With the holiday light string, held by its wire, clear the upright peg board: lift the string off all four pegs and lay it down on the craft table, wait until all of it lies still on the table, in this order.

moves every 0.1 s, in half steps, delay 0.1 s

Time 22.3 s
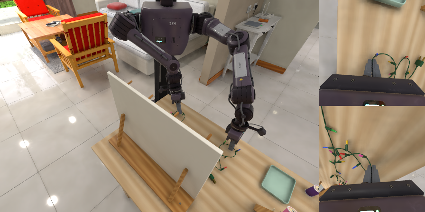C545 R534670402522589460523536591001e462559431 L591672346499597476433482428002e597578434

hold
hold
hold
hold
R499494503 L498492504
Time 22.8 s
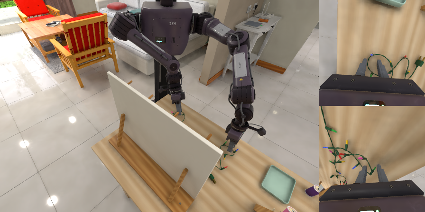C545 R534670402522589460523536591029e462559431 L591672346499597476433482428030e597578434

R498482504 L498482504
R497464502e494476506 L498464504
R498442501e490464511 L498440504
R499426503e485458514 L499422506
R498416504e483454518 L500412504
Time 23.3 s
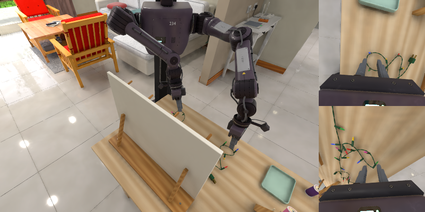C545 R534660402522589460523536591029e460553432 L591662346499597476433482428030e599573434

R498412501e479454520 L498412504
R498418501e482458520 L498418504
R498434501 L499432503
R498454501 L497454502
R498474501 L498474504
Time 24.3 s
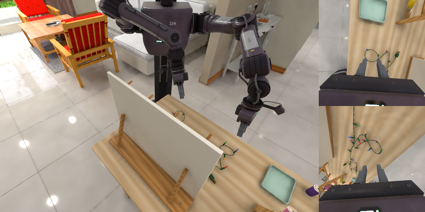C545 R534637402522589460523536591029e454540439 L591639346499597476433482428030e599560437

hold
hold
hold
hold
hold
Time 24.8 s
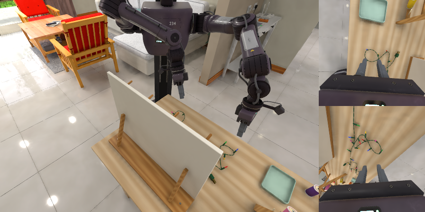C545 R534638402522589460523536591029e454540439 L591639346499597476433482428030e599560437

hold
hold
hold
hold
hold
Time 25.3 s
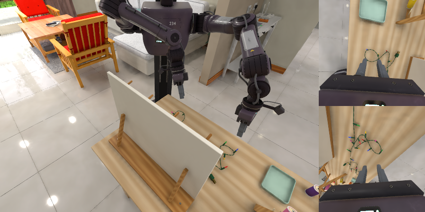C545 R534638402522589460523536591029e454540439 L591639346499597476433482428030e599560437

hold
hold
hold
hold
hold
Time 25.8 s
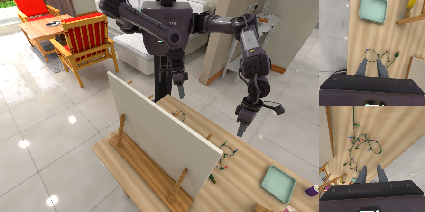C545 R534638402522589460523536591029e454540439 L591639346499597476433482428030e599560437

hold
hold
hold
hold
hold
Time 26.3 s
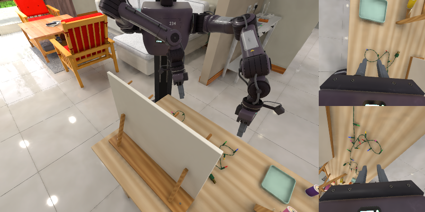C545 R534638402522589460523536591029e454540439 L591639346499597476433482428030e599560437

hold
hold
hold
hold
hold
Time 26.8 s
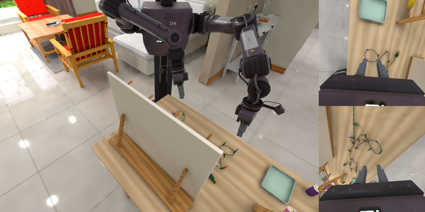C545 R534638402522589460523536591029e454540439 L591639346499597476433482428030e599560437

done
